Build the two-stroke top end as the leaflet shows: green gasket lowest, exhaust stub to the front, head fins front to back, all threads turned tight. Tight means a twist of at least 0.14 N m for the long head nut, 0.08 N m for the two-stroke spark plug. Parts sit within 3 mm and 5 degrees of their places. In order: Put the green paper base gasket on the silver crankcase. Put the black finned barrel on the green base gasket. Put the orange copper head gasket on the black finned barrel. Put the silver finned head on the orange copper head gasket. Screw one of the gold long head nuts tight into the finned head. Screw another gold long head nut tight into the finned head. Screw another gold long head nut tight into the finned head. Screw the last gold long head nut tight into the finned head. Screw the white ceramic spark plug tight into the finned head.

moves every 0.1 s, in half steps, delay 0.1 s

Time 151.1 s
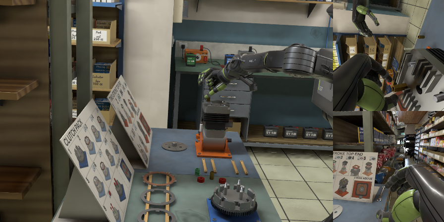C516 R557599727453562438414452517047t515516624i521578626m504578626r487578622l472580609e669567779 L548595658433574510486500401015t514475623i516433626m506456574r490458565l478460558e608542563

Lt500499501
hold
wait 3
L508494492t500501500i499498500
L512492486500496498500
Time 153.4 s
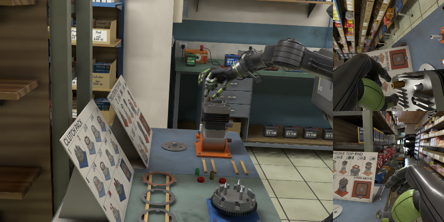C516 R557599727453562438414452517047t515516624i521578626m504578626r487578622l472580609e669567779 L551594655446574460560500420015t515474624i515431626m506456574r490459566l479461559e604540580

L500498502498462500500
L500498502500462500500
L498498500500464500500
L498498500500464500500
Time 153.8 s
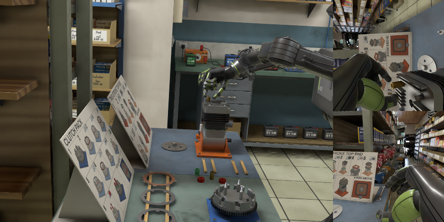C516 R557599727453562438414452517047t515516624i521578626m504578626r487578622l472580609e669567779 L551594656460574447580500440015t515474624i515431626m506456574r490459566l479461559e603539591

L498500500500462500500
L498502500498462500500e498532550
L498504500498464500500e496544550
L498506498500464502500e498546548
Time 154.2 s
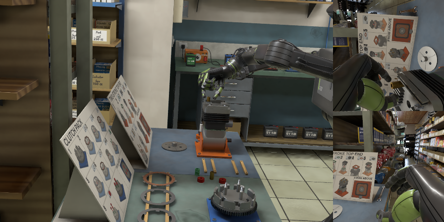C516 R557599727453562438414452517047t515516624i521578626m504578626r487578622l472580609e669567779 L551594656476574437593499464015t515474624i515431626m506456574r490459566l479461559e603543602

L498506498500466502500e502542546
L500506498500472500500
L502504498500480500500e504524534
L502504498500486502500
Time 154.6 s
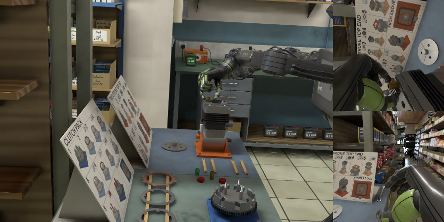C516 R556599727453562438414452517047t515516624i521578626m504578626r487578622l472580609e669567779 L551596656490574434599500485015t515474624i515431626m506456574r490459566l479461559e603551611

L502502498498492500500
hold
hold
hold
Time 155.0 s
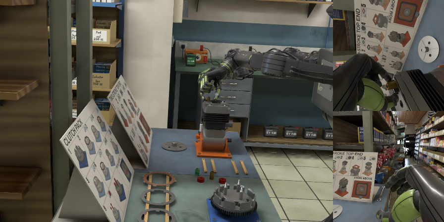C516 R557599727453562438414452517047t515516624i521578626m504578626r487578622l472580609e669567779 L551597656495574433600499492015t515474624i515431626m506456574r490459566l479461559e604553614

hold
L500498496
hold
hold
L502498498
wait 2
L502494502502498502500
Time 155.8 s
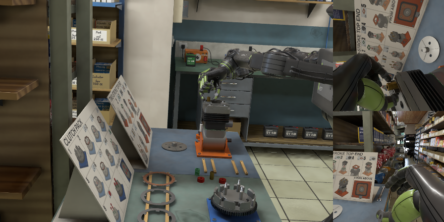C516 R557599727453562438414452517047t515516624i521578626m504578626r487578622l472580609e669567779 L550597656495574433600500491015t515474624i515431626m506456574r490459566l479461559e604553614

L500492504t500494500i500505500
L500492502
Lt500495500i500505500
Lt501495500i501505500
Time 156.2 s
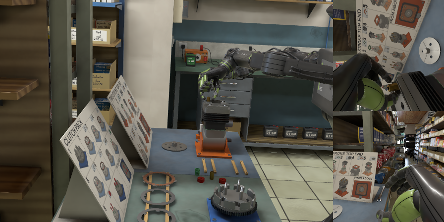C516 R557599727453562438414452517047t515516624i521578626m504578626r487578622l472580609e669567779 L550596657495574433600500492009t515470625i515435626m506456574r490459566l479461559e604553615

Lt500496500i500505500
Lt500495500i501505500
Lt500500499i501505500
Lt500492498i501508498
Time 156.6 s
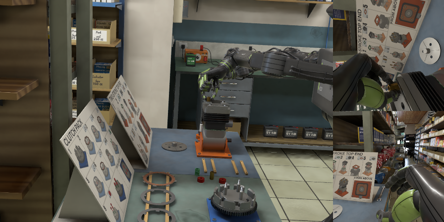C516 R557599727453562438414452517047t515516624i521578626m504578626r487578622l472580609e669567779 L550596657495574433600500492003t515466625i515440626m506456574r490459566l479461559e604553615

Lt503476490i504524489m500500498r500500498l500500498
Lt505462480i507536478m500500497r500500497
L504498498502502500500t506458476i508539474m500500497r500500497l501500497
L504498500502512500500m500500497r500500497
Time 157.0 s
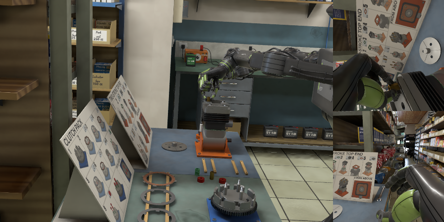C516 R557599727453562438414452517047t515516624i521578626m504578626r487578622l472580609e669567779 L550596656495574433600500492000t515464624i517443625m506456572r490460564l478461558e604553615

L506498498500522500500i508539475m500500497r500500497l501499498
L506496498500528500500m500500497r500500497l500499498
L506496498500528500500m500500497r500500497l500500498
L506498498500528500500i509540474m500500497l500500498
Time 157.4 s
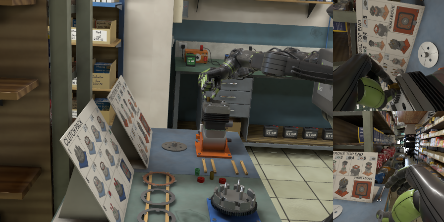C516 R557599727453562438414452517047t515516624i521578626m504578626r487578622l472580609e669567779 L550596656484574435597500476000t516463624i516442625m506456568r490460560l479460554e603552609

L504496498502528500500m500500497r500499497l500499498e492514462
L504496498502528500500
L504496498500528500500t504461478m500500497l500499499
L504496498500528500500
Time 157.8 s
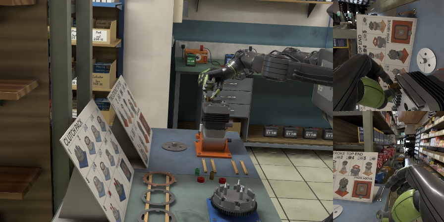C516 R557599727453562438414452517047t515516624i521578626m504578626r487578622l472580609e669567779 L550596656473575439591500460000t517462624i516442625m506456565r490459557l478459552e601553600

L504496498502528500500m500499498r500499499l500499499
L504496500502518502500
hold
L502498502500502500500
